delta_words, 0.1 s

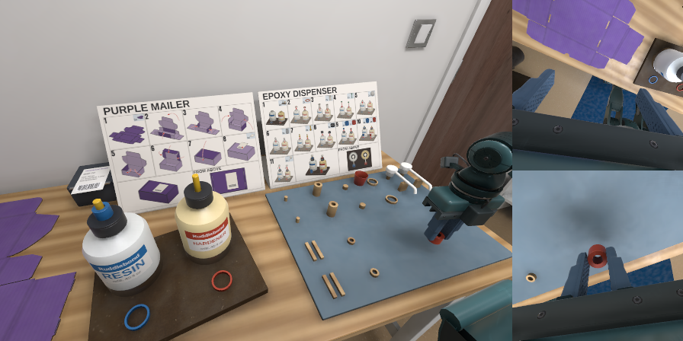R 399 411 324, 0 100 1, 100 0 7, 24. L -542 64 133, 0 100 0, 88 0 47, 110. Base. Head -19 36. Camera 487, 0 59 80, 100 0 0

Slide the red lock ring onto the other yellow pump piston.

R left 46 up 20 away 1 ccw 3 close 6 L right 0 E501500
